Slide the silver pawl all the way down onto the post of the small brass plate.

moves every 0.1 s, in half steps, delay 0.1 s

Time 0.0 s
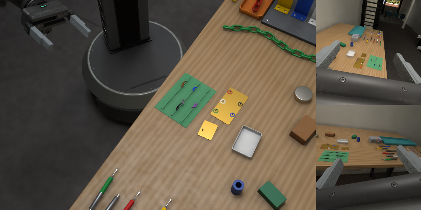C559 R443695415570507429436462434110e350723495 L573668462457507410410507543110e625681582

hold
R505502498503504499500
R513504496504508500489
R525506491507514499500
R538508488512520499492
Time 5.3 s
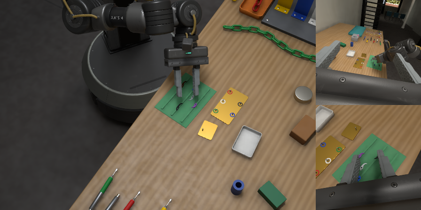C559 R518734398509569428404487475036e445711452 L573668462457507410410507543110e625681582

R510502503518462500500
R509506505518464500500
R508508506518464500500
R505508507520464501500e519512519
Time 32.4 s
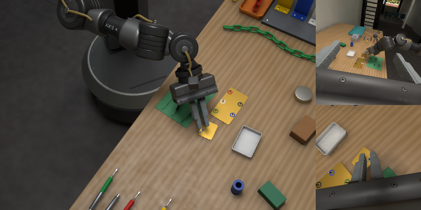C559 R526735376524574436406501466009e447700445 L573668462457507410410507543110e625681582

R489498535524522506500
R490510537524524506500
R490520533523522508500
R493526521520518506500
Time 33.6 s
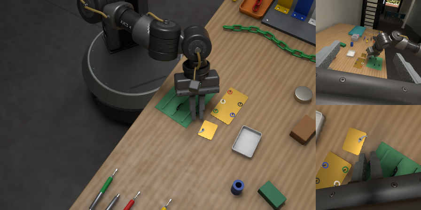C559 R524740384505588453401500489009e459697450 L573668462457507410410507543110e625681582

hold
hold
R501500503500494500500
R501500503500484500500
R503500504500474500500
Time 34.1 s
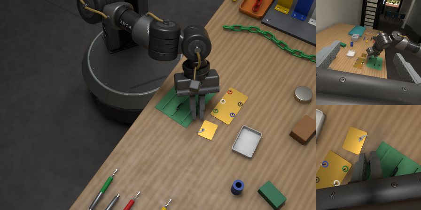C559 R524741385508588454401500484009e458698450 L573668462457507410410507543110e625681582

R503500504500468500500e485516499
R505498507501464498500
R504500509501464498500
R503500508500462500500
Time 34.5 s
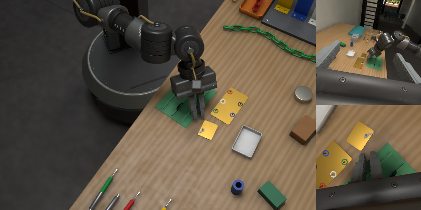C559 R525740386519588457408500461009e455701450 L573668462457507410410507543110e625681582

R501500507500460500500
R501500507500460500500
R503500508500460500500
R503500508500462500500
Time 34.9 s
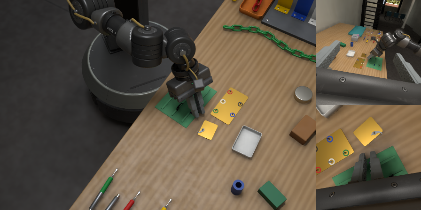C559 R525741388530588463423500437009e452701448 L573668462457507410410507543110e625681582

R501498507502462501500
R499500506502466501500
R499500506501472498500
R499500506501480498500
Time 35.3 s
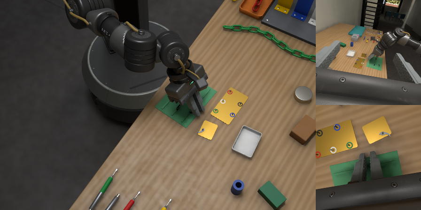C559 R525741389538588472440500420009e450698446 L573668462457507410410507543110e625681582

R500498504500488500500
R500496500
R503494499500498500500
R504488497
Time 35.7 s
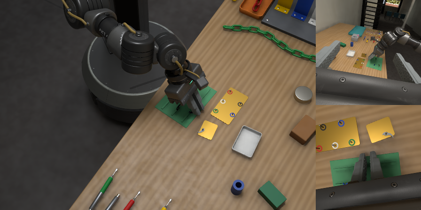C559 R525740389539588474444500417009e450697445 L573668462457507410410507543110e625681582

R504482497
R501486498
hold
hold
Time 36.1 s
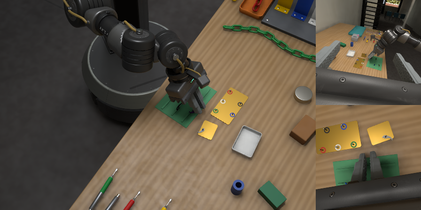C559 R526738389539588474445500417009e451695444 L573668462457507410410507543110e625681582

hold
R498486499496504495508
R498470499492506489523
R491454500486510484500e477542510
R485444503483512480524e471552517
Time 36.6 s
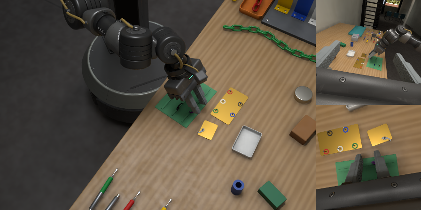C559 R525732389544584468441499419032e448699445 L573669462457507410410507543110e625681582

R477440506481514476500
R471442508481514476509
R470454509484512478500
R472464510487510482500
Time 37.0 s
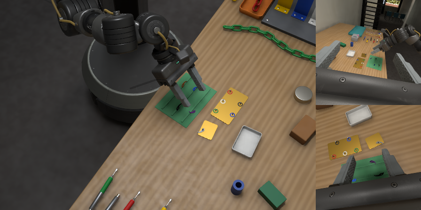C559 R520721391552571453434499425055e440710449 L573668463457507410410507543110e625681582

R478474507490508486500
R486482506491504491500
R492492503496502495500
hold
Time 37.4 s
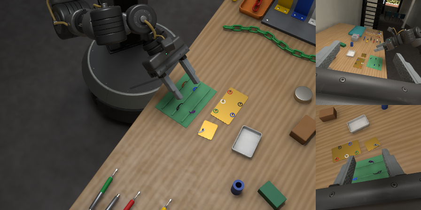C559 R517717392555564447431500428055e436715451 L573668462457507410410507543110e625681582

hold
hold
R505512503500508500493
R510524503500516500485
R518540505500524500500
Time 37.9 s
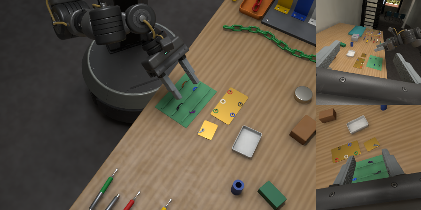C559 R517719392553564445428500430055e436716452 L573668462457507410410507543110e625681582

R520550501500532500482
R519560503500536500500
R515562501498536499494
R510554498498530499500
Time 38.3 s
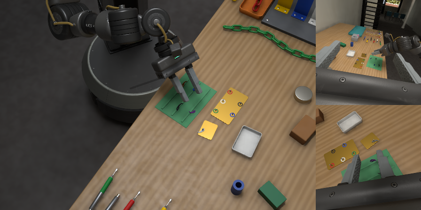C559 R521729392540565435415500447028e433717452 L573668462457507410410507543110e625681582

R505542496500524500500
R502530496500518500500
R504522497500514500500
R501514498
